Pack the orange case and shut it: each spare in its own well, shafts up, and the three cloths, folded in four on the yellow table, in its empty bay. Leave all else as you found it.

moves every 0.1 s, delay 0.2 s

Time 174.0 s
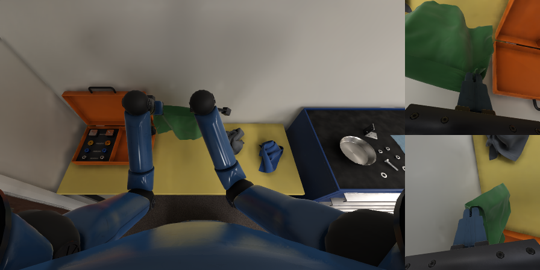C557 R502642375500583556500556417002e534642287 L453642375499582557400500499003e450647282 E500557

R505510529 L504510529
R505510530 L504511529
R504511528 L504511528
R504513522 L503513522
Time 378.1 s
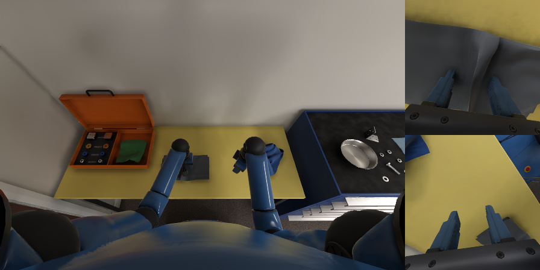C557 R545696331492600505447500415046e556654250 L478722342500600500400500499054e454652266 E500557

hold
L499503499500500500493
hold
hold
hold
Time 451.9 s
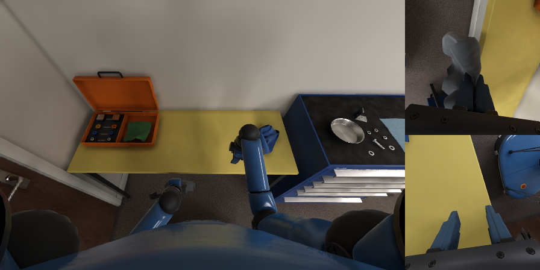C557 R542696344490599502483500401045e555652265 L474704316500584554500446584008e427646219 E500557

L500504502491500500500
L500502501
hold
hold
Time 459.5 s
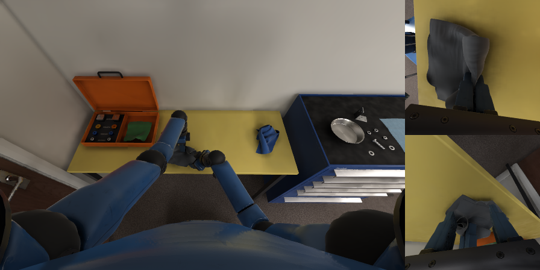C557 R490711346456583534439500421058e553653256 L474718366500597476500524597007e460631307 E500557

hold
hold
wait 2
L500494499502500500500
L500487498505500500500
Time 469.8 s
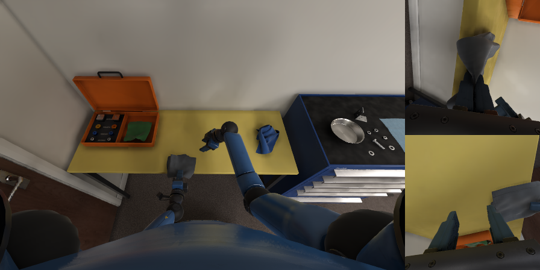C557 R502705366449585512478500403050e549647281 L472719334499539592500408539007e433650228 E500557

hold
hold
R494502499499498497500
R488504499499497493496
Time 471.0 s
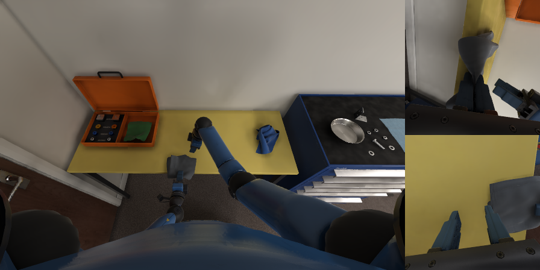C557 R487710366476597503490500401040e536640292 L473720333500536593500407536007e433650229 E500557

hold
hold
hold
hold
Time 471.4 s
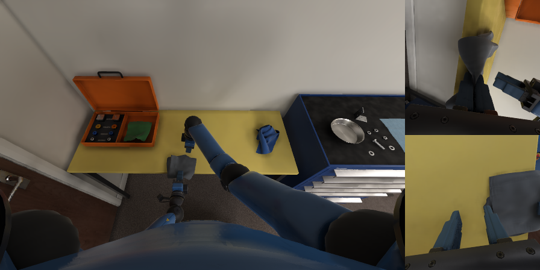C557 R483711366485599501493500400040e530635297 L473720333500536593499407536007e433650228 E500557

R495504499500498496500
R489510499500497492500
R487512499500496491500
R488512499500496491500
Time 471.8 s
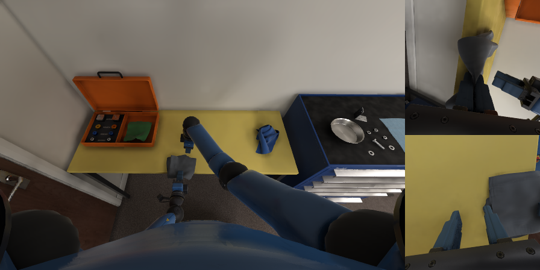C557 R481712365489599500495500400040e528633298 L472720333500536593500407536007e433650229 E500557

R492511499500497494500
R497508499
R500504499500500499500e490478513
R501501499e494486508
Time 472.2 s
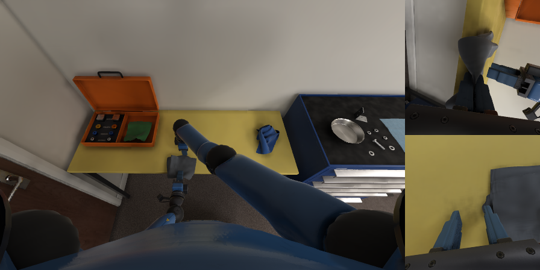C557 R477718365500600500500500400040e518621306 L473720333500536593499407536007e434650228 E500557

Re499497502
hold
R499500500
R498500501502499501500e508520488
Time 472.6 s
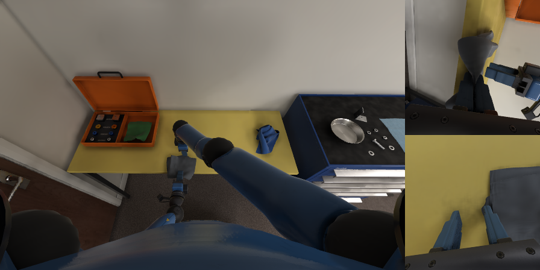C557 R477719365500600500500500400040e514615310 L473720333500536593499407536007e433650229 E500557

R499499501504499502500
R501499498505500503500
R500498499506500503500
R499499500507499504500
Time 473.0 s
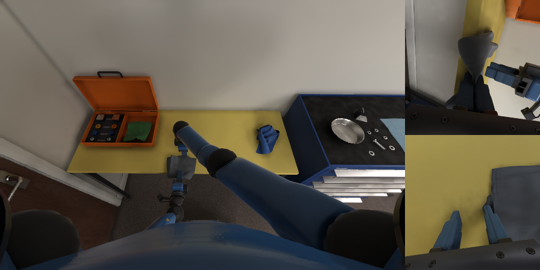C557 R477718365498600504501504400040e518623304 L473720333500536593499407536007e433650228 E500557

R498499500507499504500
R499499500504500502500
hold
hold
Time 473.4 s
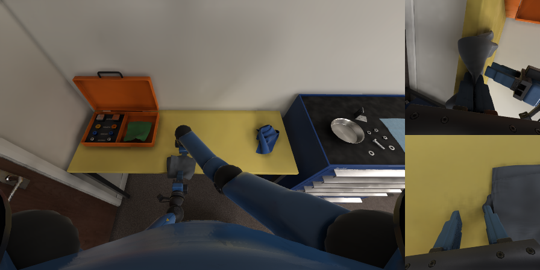C557 R476718365493599513501513401040e524633295 L473720333500536593499407536007e433650228 E500557

R500503500
R500506500
R500507500
R501506500
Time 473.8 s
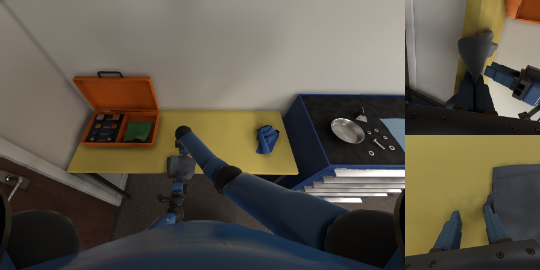C557 R476719365493599514501514401040e524634295 L473720333500536593499407536007e433650228 E500557

hold
hold
hold
R503501499 L500500500
R505501499
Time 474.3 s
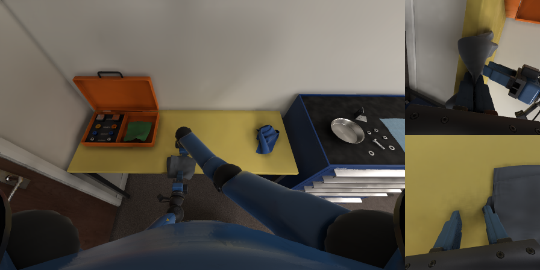C557 R476720365493599514501514401040e523633296 L473720333500536593499407536007e433650229 E500557

R507501499
R507501500
R507501500
R507501499
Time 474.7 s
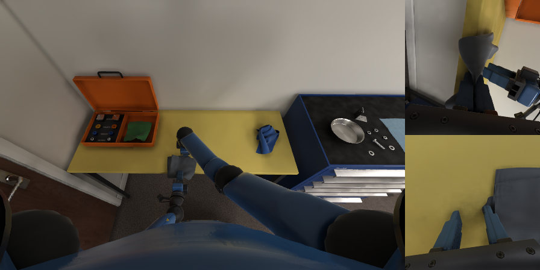C557 R478720365493599514501514401040e525634295 L473720333500536593499407536007e433650229 E500557

R507501499
R506502500
R507502500
R507501499
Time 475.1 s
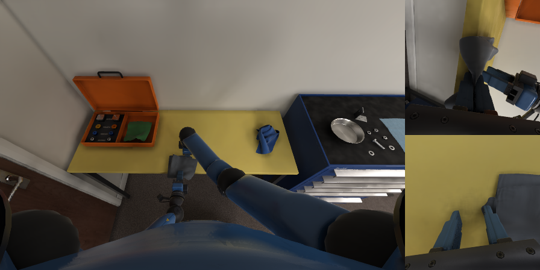C557 R481720365493599514501514401040e527636294 L473720333500536593499407536007e433650229 E500557

R507501499
R507502500
R507502499
R507502499
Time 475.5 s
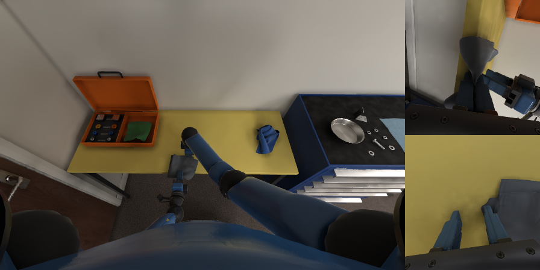C557 R484720364493599514501514401040e529637292 L473720333500536593499407536007e433650229 E500557

R507502499
R507502500
R505502500
hold
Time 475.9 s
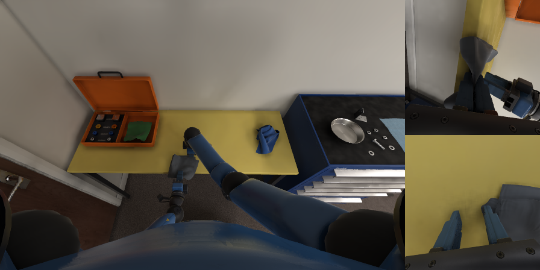C557 R486720364493599513501514401040e531639291 L473720333500536593499407536007e433650229 E500557

hold
L500500500500500500523
hold
hold
hold
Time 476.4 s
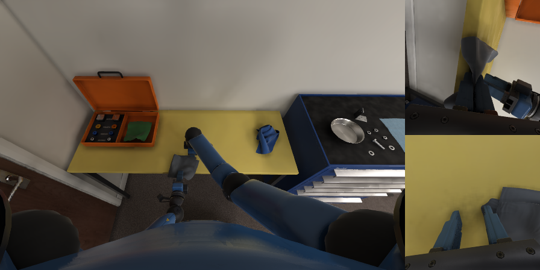C557 R487720364493599513500513401040e531639291 L473720333500536593499407536007e433650229 E500557

hold
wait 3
L500500499
L500499494
L500497488499500500500
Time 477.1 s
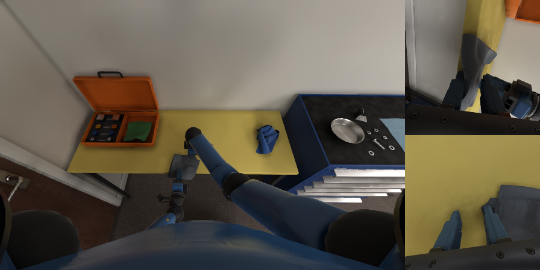C557 R487720364493599513501514401040e531639291 L473720333500536593499407536030e433650229 E500557

L500497486
L500498485499500500500
L500497486499500500500
L499496487499500501500
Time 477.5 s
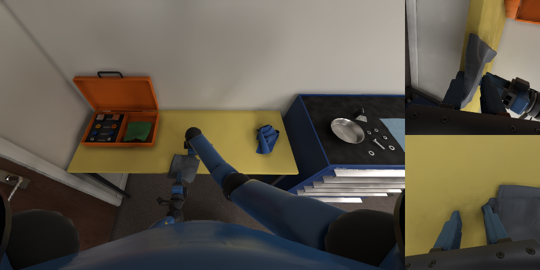C557 R487720364493599513501514401040e531639291 L473719329500537593499407537030e429649227 E500557

L498495489498500501500
L497495491496500500505
L494492495492500500500
L492488498488500500511
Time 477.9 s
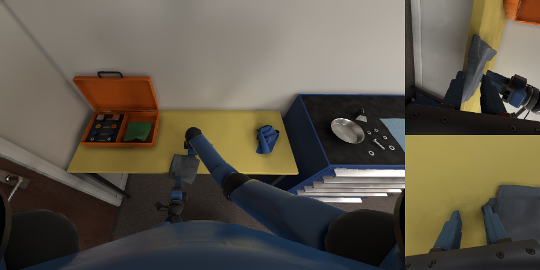C557 R487720364493599513501514401040e531639291 L472717323499539592500408539030e424647226 E500557

L489484500486500500500
L488482503485500500506
L488481504485500500500
L488483504485500500504
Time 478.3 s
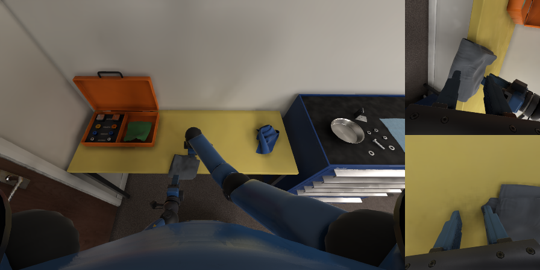C557 R488720364493599513501514401040e531639291 L468712321499554584500416554041e423644218 E500557

L490487507485501499500
L493492511486502497503
L495498514486503495500
L497502518486504493500
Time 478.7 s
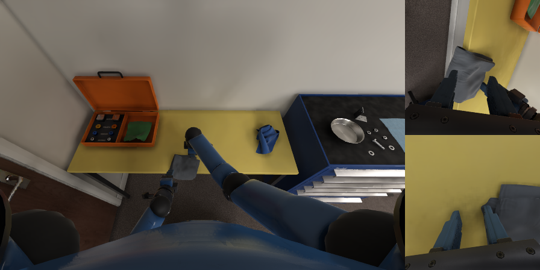C557 R487720364493599514501514401040e531639291 L463705323500572570499430572051e433644211 E500557

L497503520487504492500
L497503520487503492505
L497503519487503493500
L497503519487503493503
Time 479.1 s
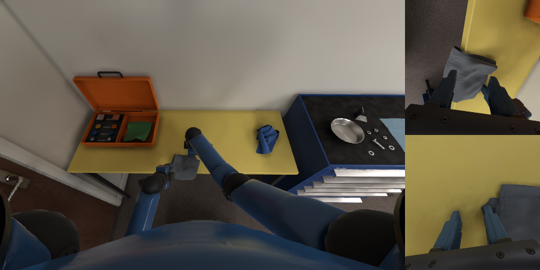C557 R487720364493599514501514401040e531639291 L461705330509583555497445583054e445649220 E500557

L497503519486503492500
L497503519486503492503
L497502520487503493500
L496501520487503493500
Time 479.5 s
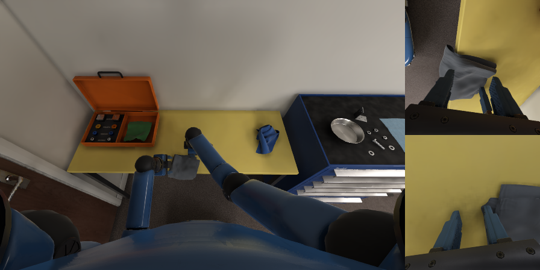C557 R487720364493599514501514401040e531639291 L460706338522590537496463593062e449653239 E500557

L496501519487503493500
L497502519487503493505
L497503519488502493500
L497504518490502494500
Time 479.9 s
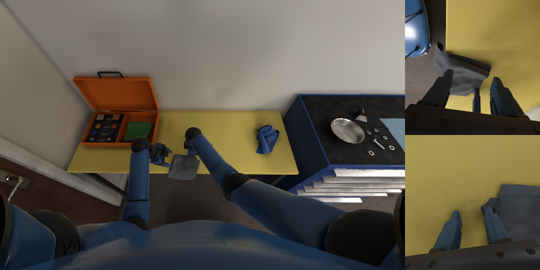C557 R487720364493599514501514401040e531639291 L458707348535592515497485599065e447653260 E500557

L498506514494502497500
L500508511
L500505506
hold
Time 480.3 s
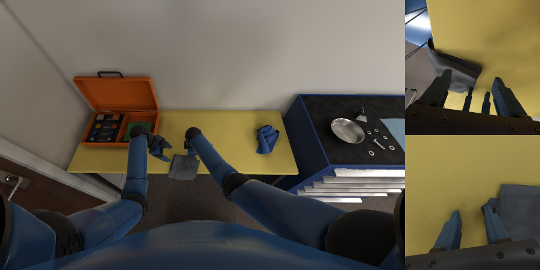C557 R488720364493599513501513401040e531639291 L457709355544590500500500600070e444649277 E500557

L500500500
hold
R500501500
R502496498
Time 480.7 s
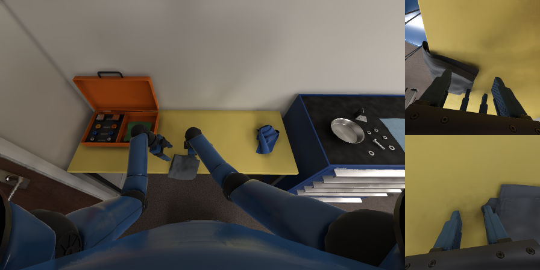C557 R487720364493599513501514401040e531639291 L457711357543590500500500600070e444648279 E500557

R503491496500499500500
R504491493499494499500
R506494490497489497500
R507498488496487496500
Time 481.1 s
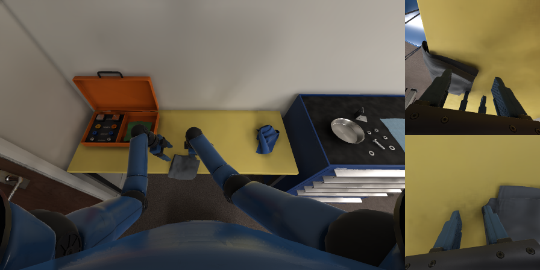C557 R488719363493599513501513401040e532640289 L457711357543590500500500600070e444648278 E500557

R507499488496486497500
R508499488496486497500
R508499488496486497500
R507500488496487497500
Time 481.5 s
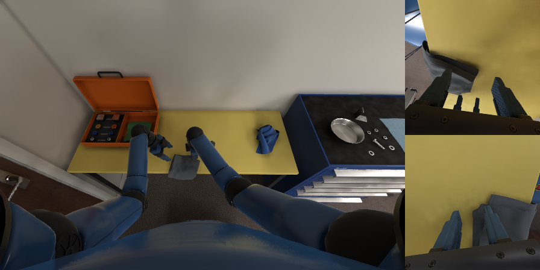C557 R491717359495600507521508402040e534642287 L457711357543590500500500600070e444648278 E500557

R507501490496488497500
R504504494498493498500
R502506498499498499500
R500505499
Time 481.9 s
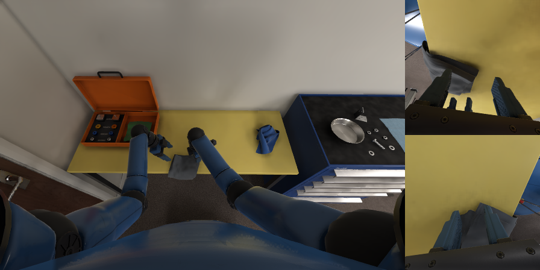C557 R495717353499600501540501408040e535643286 L457711357543590500500500600070e444648278 E500557

hold
hold
hold
R500502500
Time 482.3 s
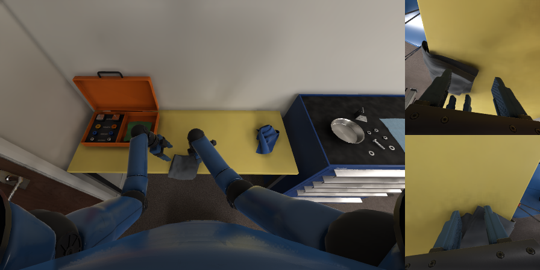C557 R495719353500600500542500409040e534643286 L457711357543590500500500600070e444648278 E500557

R500505500
R500506500
R500506500
hold
R501501499
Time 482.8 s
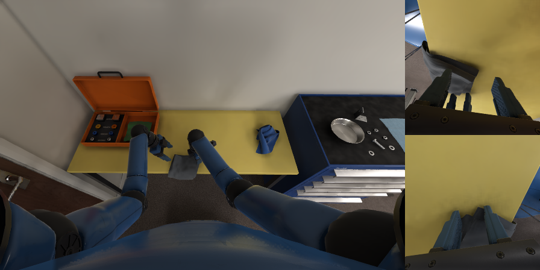C557 R495721353500600500542500409040e534642286 L457711357543590500500500600070e444648278 E500557

hold
hold
R500502499500500500495
hold
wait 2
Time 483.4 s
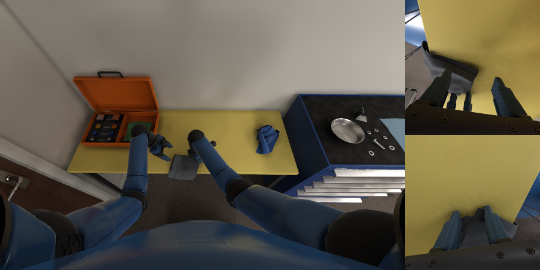C557 R495721353500600500542500409040e534642287 L457711357543590500500500600070e444648278 E500557

R501501500
hold
hold
R500501500500500500496
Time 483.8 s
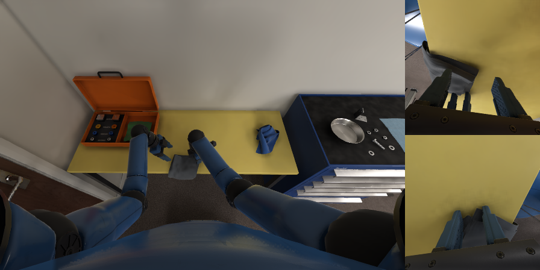C557 R495721353500600500542500409035e534642287 L457711357543590500500500600070e444648278 E500557

hold
hold
R500501500501500500496
hold
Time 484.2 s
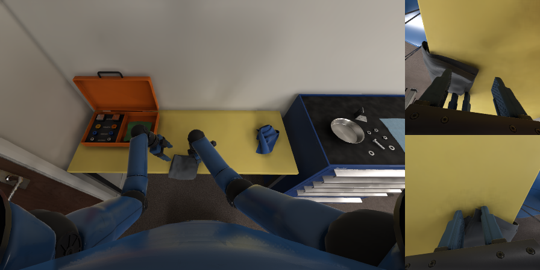C557 R495721353500600499542500409031e534642287 L457711357543590500500500600070e444648278 E500557

hold
R501502499
R501502499500500500496
hold
hold
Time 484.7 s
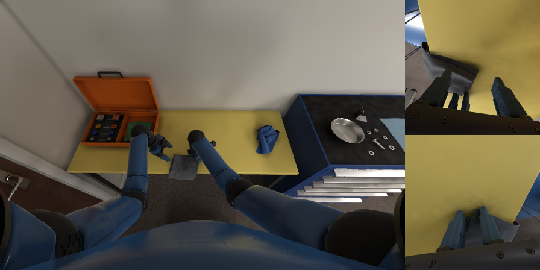C557 R495721353500600500542500409027e534642286 L457711357543590500500500600070e444648278 E500557

hold
R500501500500500499495
hold
R500502500500500500500
hold
